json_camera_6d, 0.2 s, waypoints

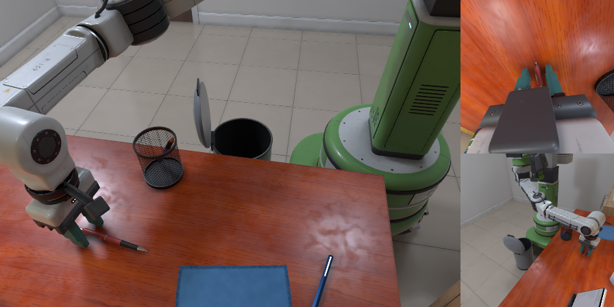R -255 135 587, 4 68 73, 34 -70 63, 34. Camera 1278, -4 -68 -73
{"arm": {"position": [-0.255, 0.135, 0.587], "rotation": [-0.940, -0.225, 0.256, 0.339, -0.697, 0.632], "gripper": 0.034}}

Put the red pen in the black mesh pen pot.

{"arm": {"position": [-0.255, 0.138, 0.590], "rotation": [-0.940, -0.225, 0.256, 0.339, -0.696, 0.633], "gripper": 0.034}}
